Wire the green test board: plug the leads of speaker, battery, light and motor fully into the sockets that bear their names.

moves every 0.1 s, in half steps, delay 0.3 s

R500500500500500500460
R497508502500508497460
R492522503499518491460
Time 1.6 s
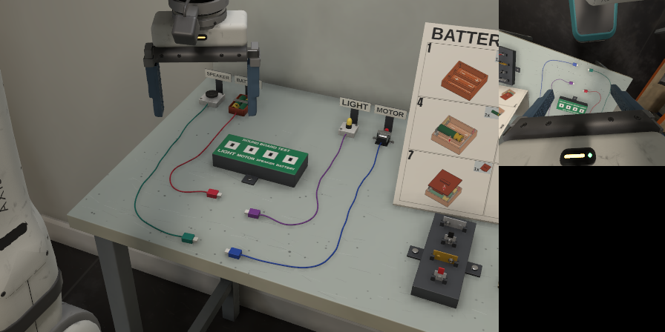C538 R487611420500600499400500500110e452522339

R486540505497536485460
R481552508497552478460
R480556509500562473460
R480556509504566470460
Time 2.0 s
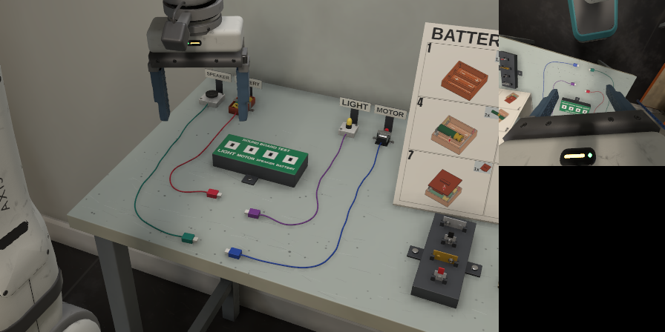C538 R486616421505600498401506513083e452522340

R480554509507568468460
R480552509511568468466
R480550509515566465500
R480550507517566466500
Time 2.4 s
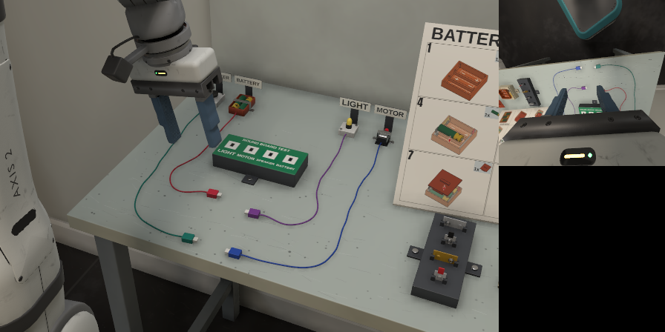C538 R481627422524597493420524555047e452523348

R481550508522564465500
R481552508523564464500
R481554508528562463500
R481556508530558462500
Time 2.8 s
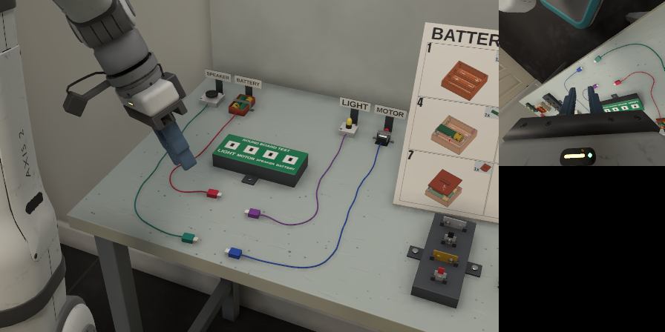C538 R477638424543589488461531586022e450525360

R483560507532554463500
R485562506533552464500
R489558505528540470500
R492550503519524482500
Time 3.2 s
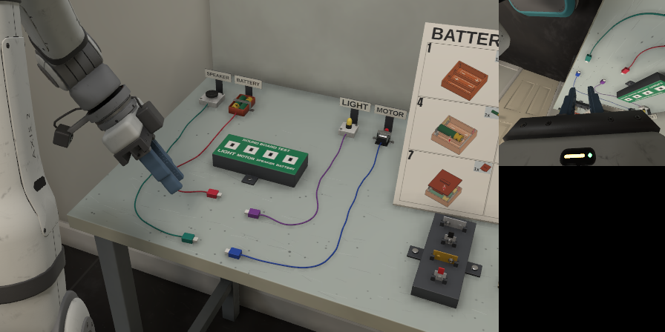C538 R474650426560578483506517598022e445531377

R496532501509510491500
R500514500
hold
hold
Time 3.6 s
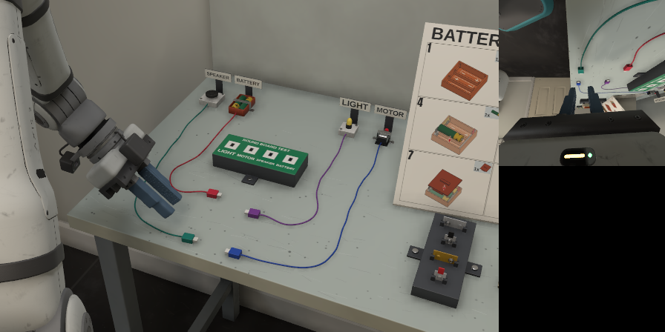C538 R472660426568570481527500596022e440539389

hold
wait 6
R502508499
R508516497500502500500
R514528495
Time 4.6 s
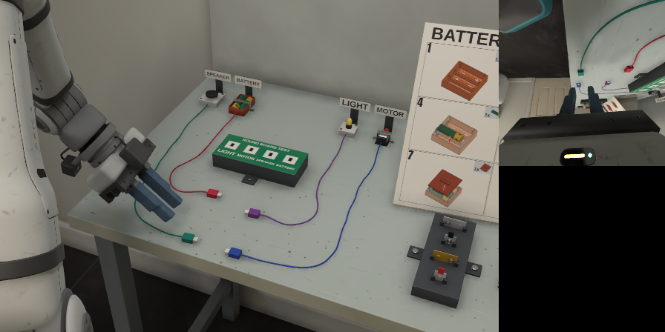C538 R472660426568571481527500596022e440539389

R517536496501504502500
R515540494
R512538496
R508532497
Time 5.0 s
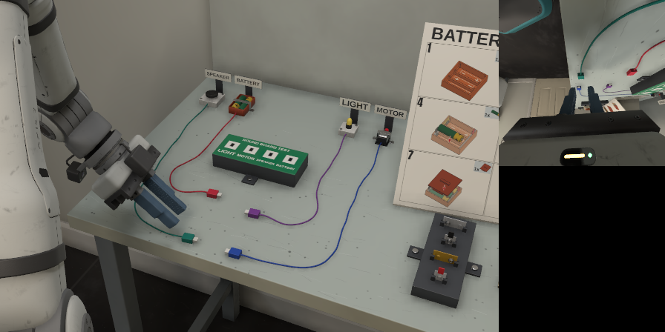C538 R474665426568571480529500596022e441541393

R504522499
R502512499
hold
hold
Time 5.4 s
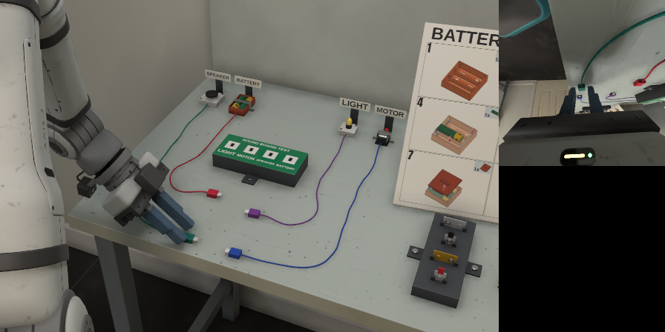C538 R476672425567571479529500596022e442545397

R500500500500500500485
hold
hold
hold
hold
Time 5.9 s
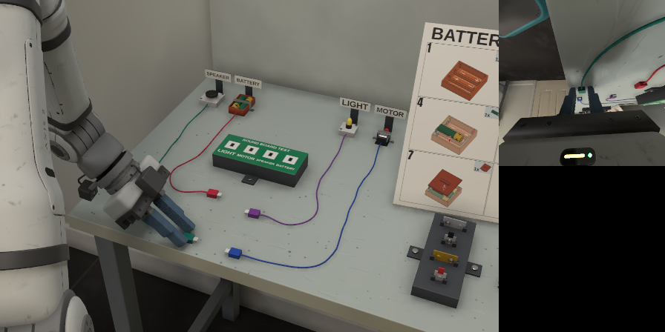C538 R476672425567571480529500596022e441545398

hold
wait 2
R503480505505500507500
R508458511509500516500
R520442525515502531500
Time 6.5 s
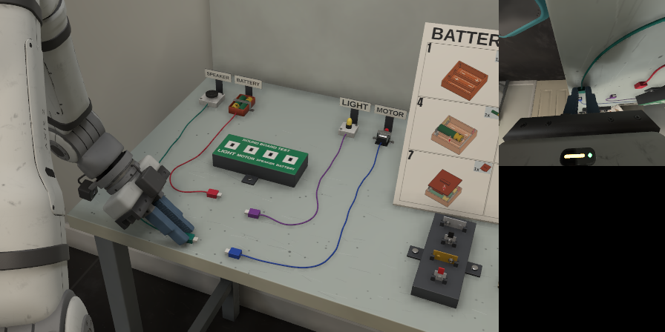C538 R476672425567571480529500596013e441546398

R532442541518502543500
R540452553521502551500
R541462554521502554500
R540470557521502554500
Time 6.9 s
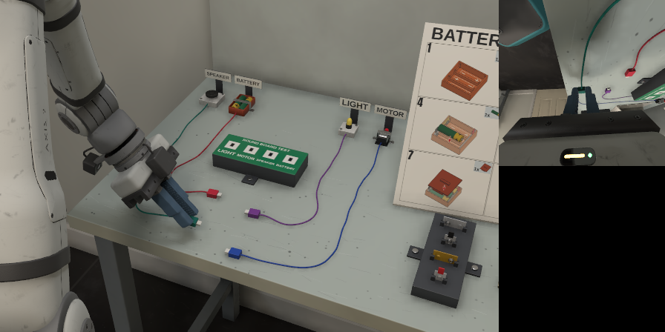C538 R480663430552585486530497595013e450536385

R541476559522502553500
R540482557524502554500
R540486557522502555500
R540490560520500557500
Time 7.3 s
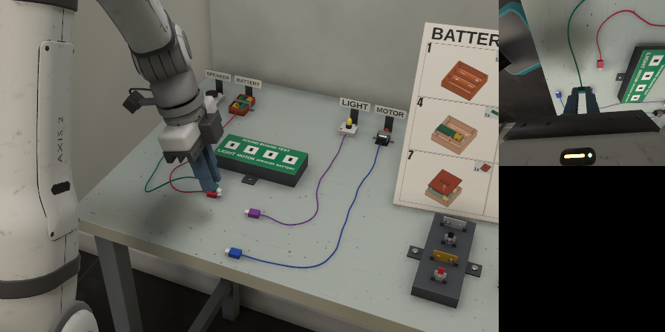C538 R487657440521598497534495594013e459532378

R541494562520500557500
R542496563520502557500
R543498565520502557500
R544506567519502555500
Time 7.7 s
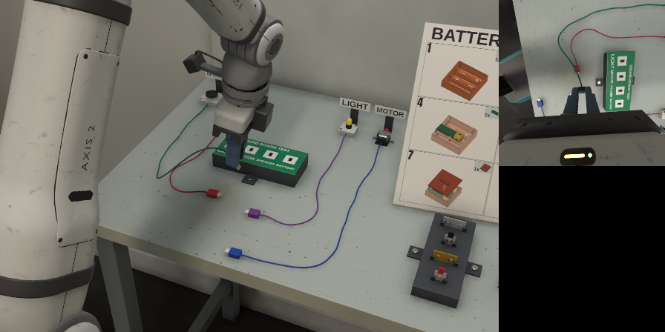C538 R497654454477596514537496593013e476538382

R546514565517500552500
R537522552512500538500
R524528534507502524500
R509518516
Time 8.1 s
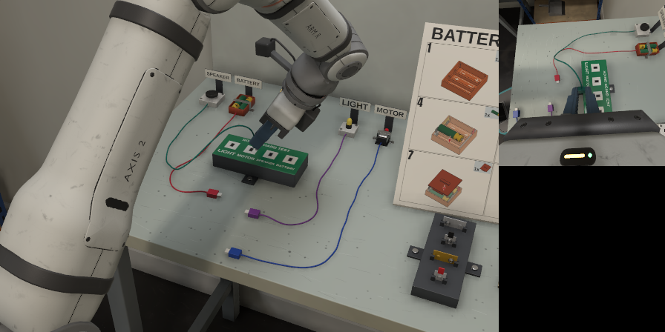C538 R506655467443578526540499592013e494553392

hold
hold
R499500498500500500500
hold
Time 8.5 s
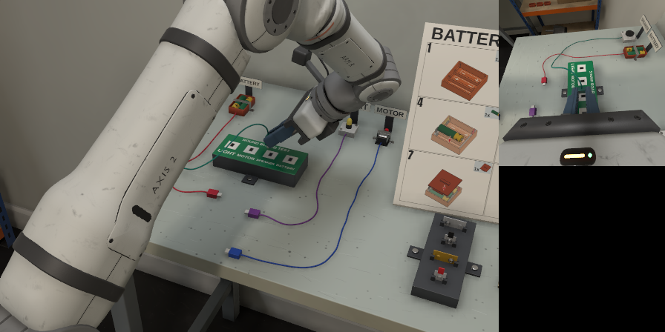C538 R510659472435570529540500591013e500562396

R500500500
hold
hold
hold
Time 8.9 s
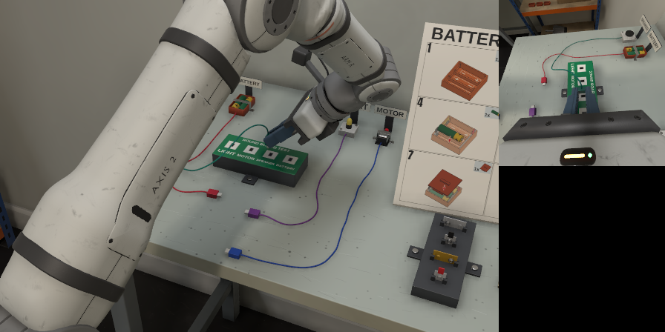C538 R509659472435570529541500591013e500562396

hold
R504512499
R507522500
R507522500501500502500
R503512500
R500508497
R499512498
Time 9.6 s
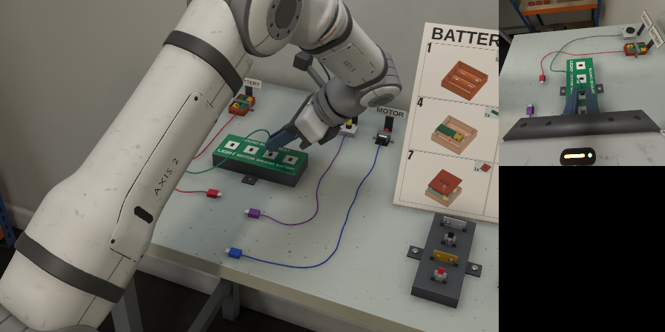C538 R511662472435570529540500591013e502564397

R499516498
R500522500
R498522501
R498520501
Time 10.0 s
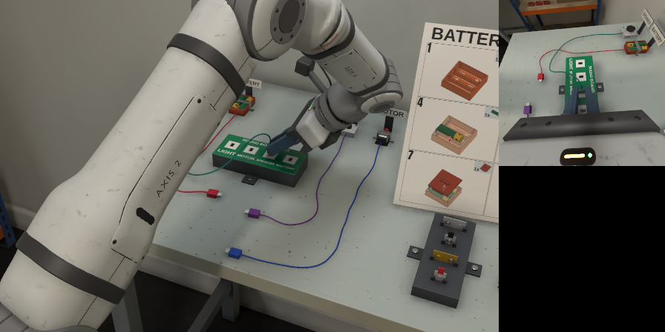C538 R510664472434570529541500591013e502565398

R498522501
hold
hold
R498514501
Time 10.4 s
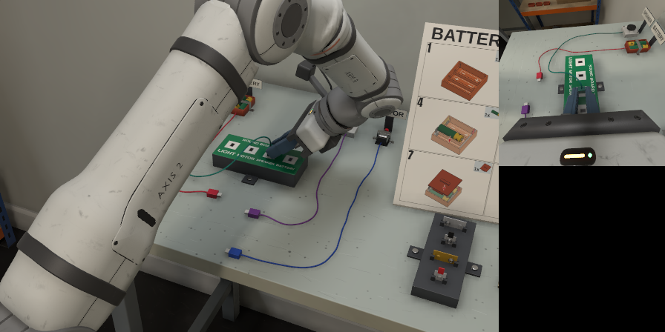C538 R510665472434569530541500591013e503566398

R500506500
R500502500
R500498500
hold
hold
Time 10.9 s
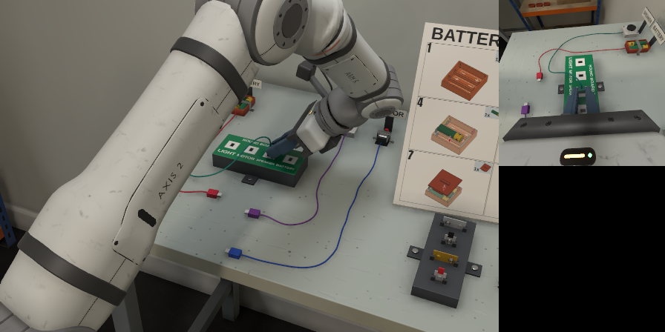C538 R510665472434569529541500591013e503566398

R500498500500500500515
hold
hold
hold
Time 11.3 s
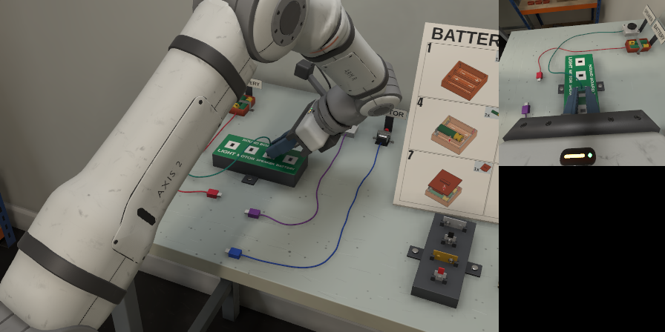C538 R510665472435570529541500591013e502565398

hold
hold
hold
hold
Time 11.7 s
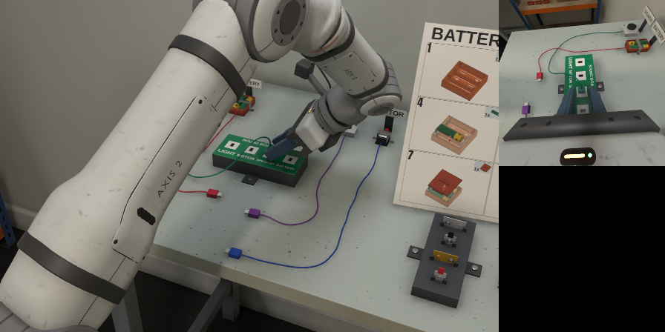C538 R510664472435570529541500591028e502565398

R505480497
R507458493498500497500
R498446484495500482500
R485452479489500464494
R470462475487500453500
R464476474483498448500
R462488473480498448500
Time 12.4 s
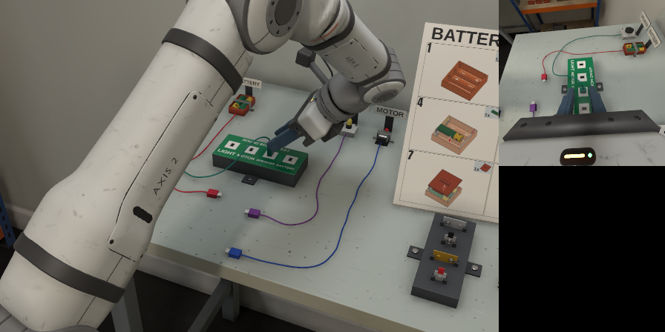C538 R511658470438573528541500591028e500560395

R461494476480498448500
R462498478483498448500
R462502478480498448500
R463506479480498448500
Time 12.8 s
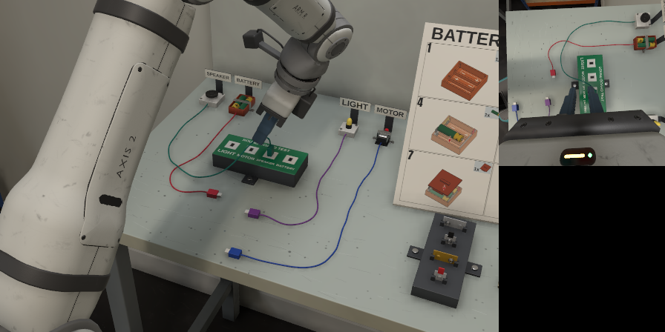C538 R505652465467593518539496592022e483545389

R463508479480498448500
R465510478479498449500
R465512478479498449500
R466518480479498449500
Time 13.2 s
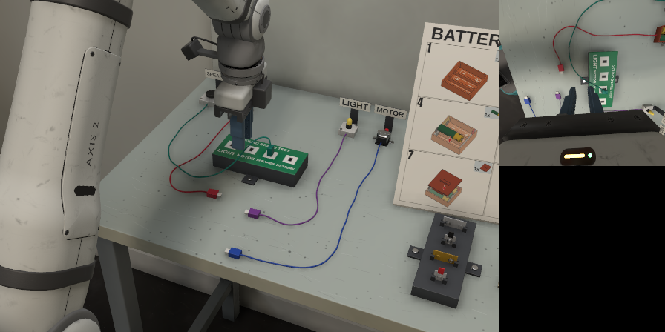C538 R496653460508600503535494593022e466538387

R467522481479498449500
R468528483480498451500
R471534486481500455500
R480534489486500466500
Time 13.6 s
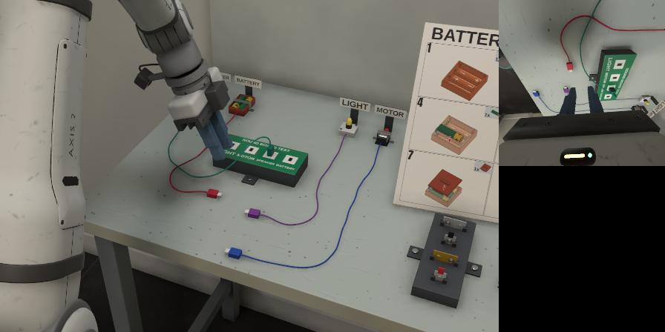C538 R488656456542590489531497595022e455542394

R488532494489500478500
R498520497
hold
hold
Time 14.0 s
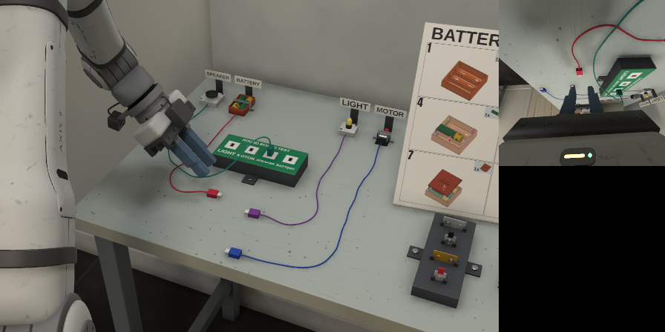C538 R483663453566573480530499595022e447550404

R499498498
hold
hold
hold
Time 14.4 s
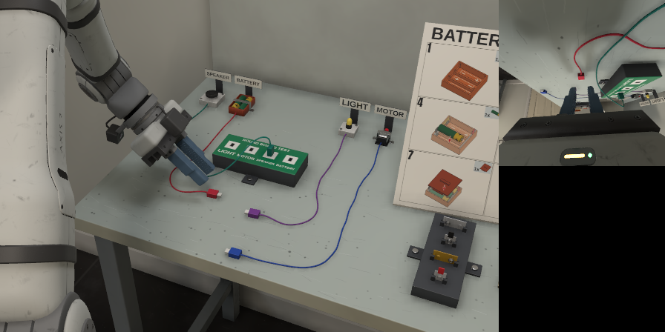C538 R483664453567571479530500595022e446551405

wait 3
R503508500
R504518499
R507530500500502500500
R507534500
R504532499
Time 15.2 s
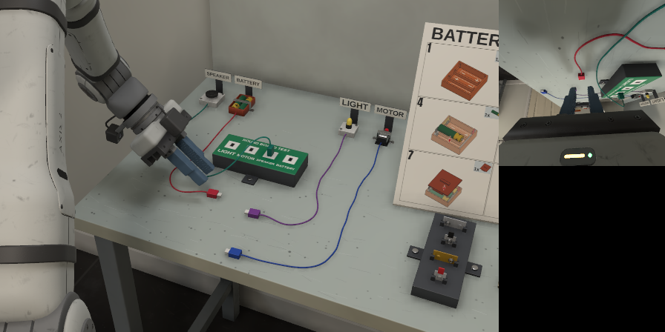C538 R483665453567571479530500595022e446551405

R502522499
R500512500
R500504500
hold
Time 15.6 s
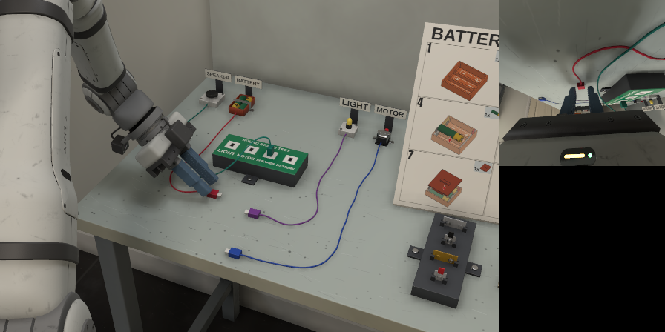C538 R484671453567571478531500595022e447555409

R500500500500502500485
R500500500
hold
hold
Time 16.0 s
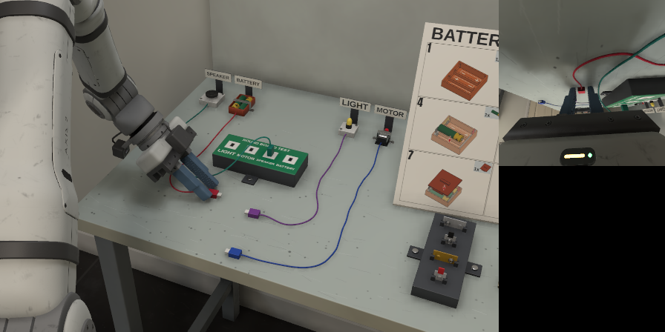C538 R484673453567571478531500595022e447556410

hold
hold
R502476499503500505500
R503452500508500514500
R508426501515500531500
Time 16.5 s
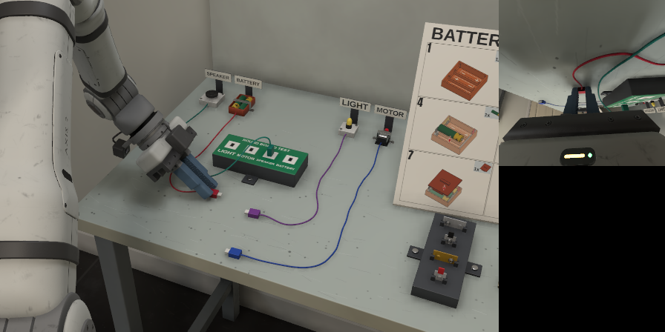C538 R484673453567571477532500595013e447556410

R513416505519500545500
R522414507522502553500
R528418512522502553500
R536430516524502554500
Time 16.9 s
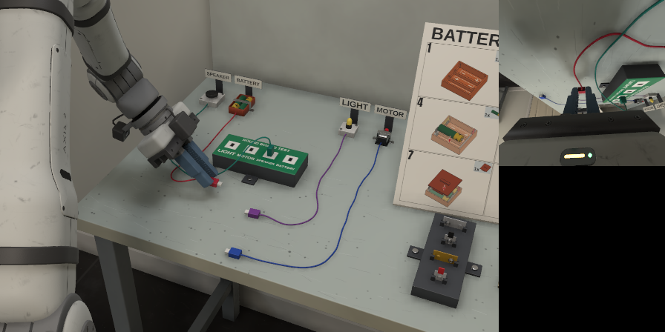C538 R485662453556581483532498595014e452544397

R544438520524502554500
R553452524522502555500
R558464527522500555500
R564482531522500555500
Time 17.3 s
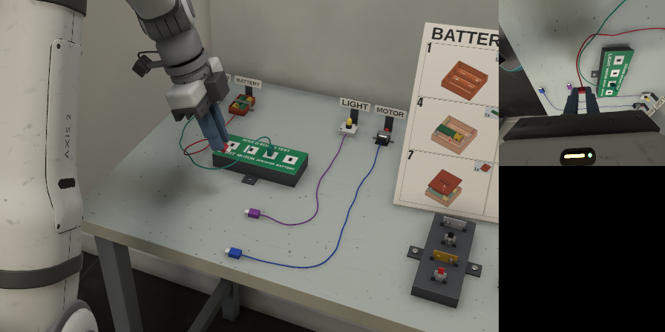C538 R491646456521598497535495594013e463535382

R566498532519502555500
R565520533519502555500
R562540532520502557500
R553562526519502555500
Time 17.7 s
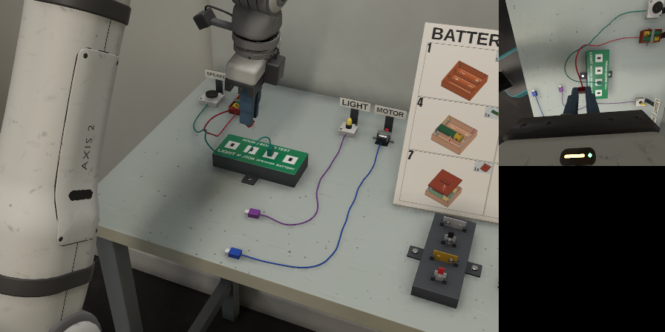C538 R502640461487599511538495592013e473537381

R543574519519500551500
R524570513514500537500
R511554505509500523500
R501528502
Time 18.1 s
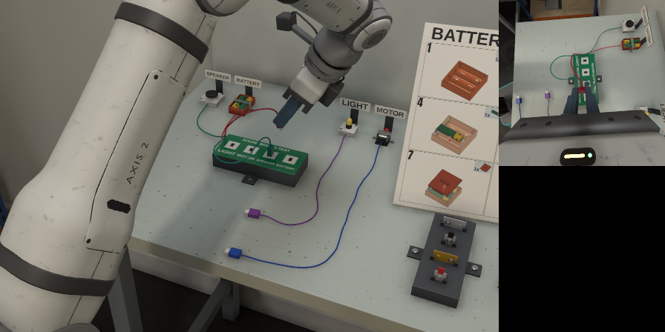C538 R516649467447581525541499591013e499556392

R500510500
hold
R499500498
hold
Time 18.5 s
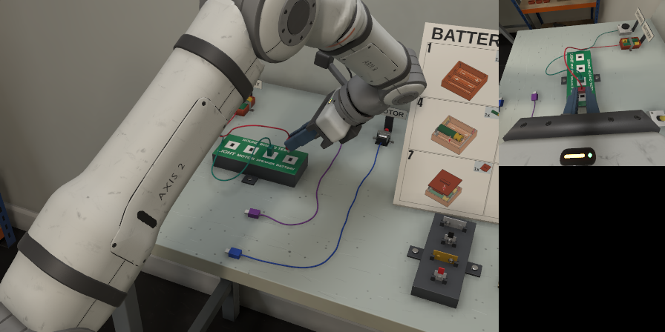C538 R519659469435571529541500591013e505564395

hold
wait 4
R503510498500500503500
R505522497
R505522497501502504500
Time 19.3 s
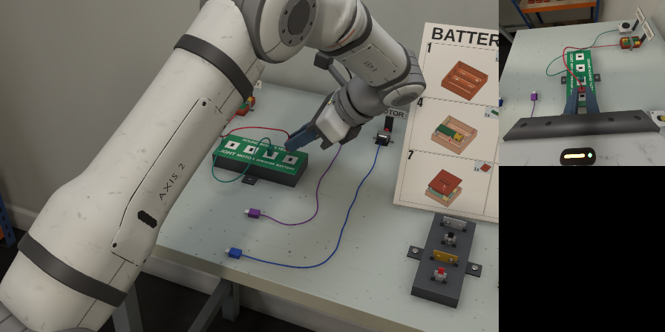C538 R518659468436571529541500591013e504563395

R502512499
R500508500
R500512500
R500516500
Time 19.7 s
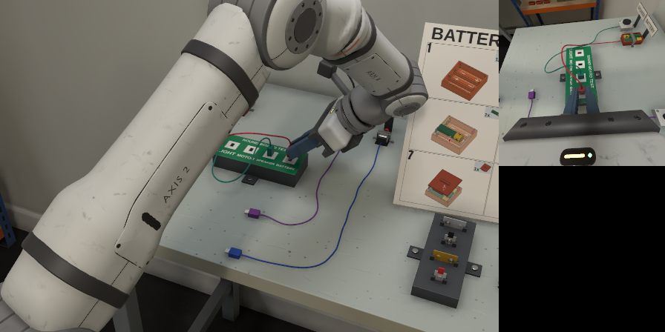C538 R519662468434569530542501591013e506566395

R500524500
R498526501
R497524500
hold
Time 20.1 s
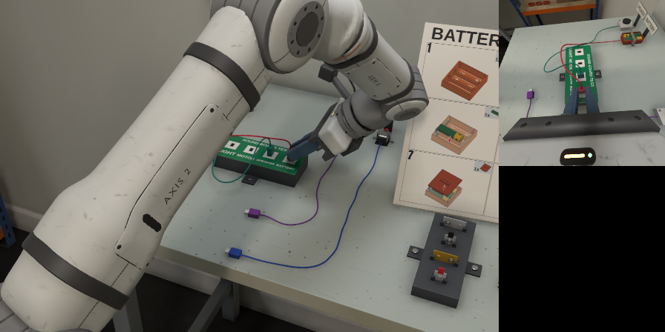C538 R519664468434569530542500591013e507567396

R497524500496500498500
hold
hold
hold
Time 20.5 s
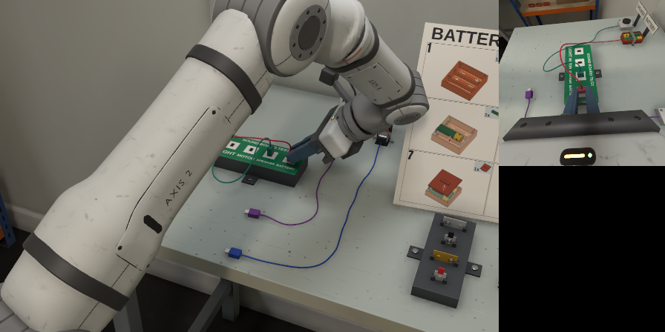C538 R519665468433568531542500591013e508568396

R498514501
R500506500
R500502500
R500498500
hold
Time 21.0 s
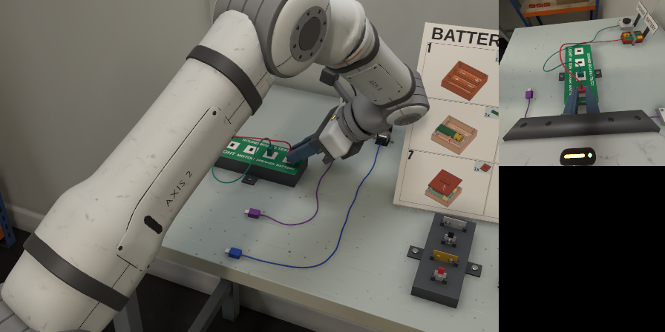C538 R519665468433568530542501591013e508568396

R500496500
hold
hold
R500498500501500502515
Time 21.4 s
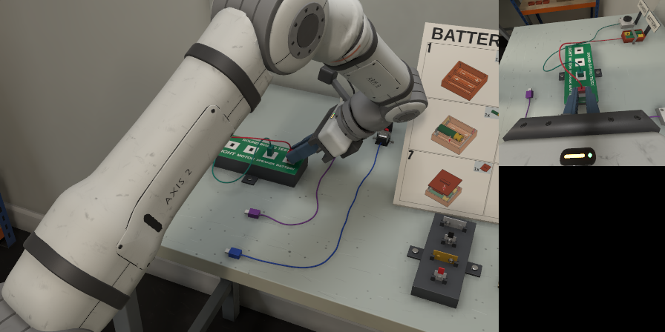C538 R519665468434569529542501591013e507567396

hold
hold
hold
hold
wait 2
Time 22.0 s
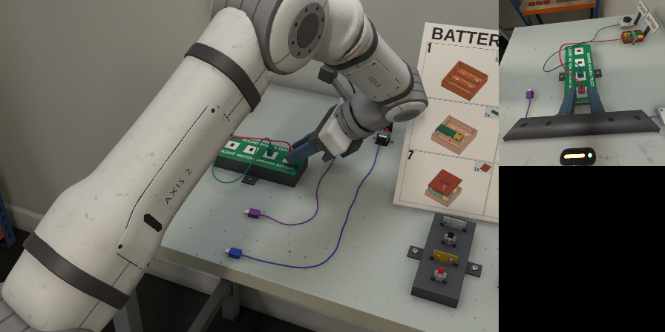C538 R519664468434569529542501591028e507567396

hold
R505480497
R510460490503496498500
R507452483517480490500
R499458478535460483494
R493468476547448479500
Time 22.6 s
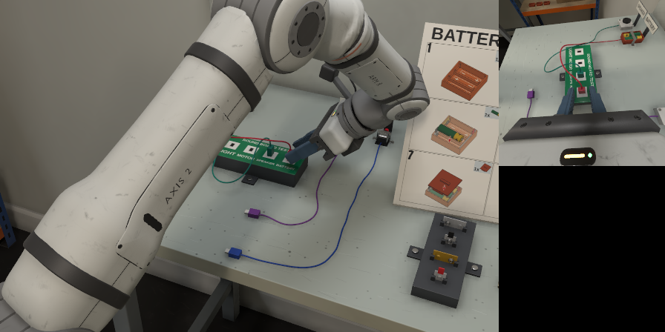C538 R520661467434569529541500591028e507565394

R490476473551442479500
R486484470553442478500
R485490472553442478500
R483494473553440478500
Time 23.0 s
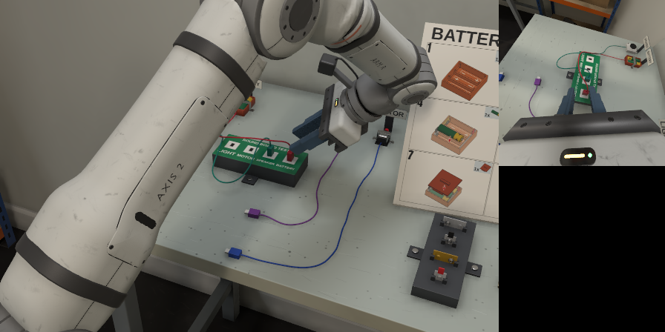C538 R520654463434569529513473595023e505561391

R483496473553440478500
R484498474553442478500
R484500474553442478500
R484502474553440478500
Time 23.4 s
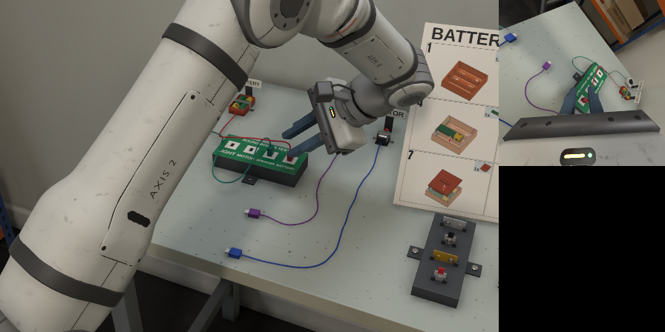C538 R516652457433570527464439570022e502555387

R484504474553440478500
R484504474552440480500
R483506475552440480500
R484508477552440480500
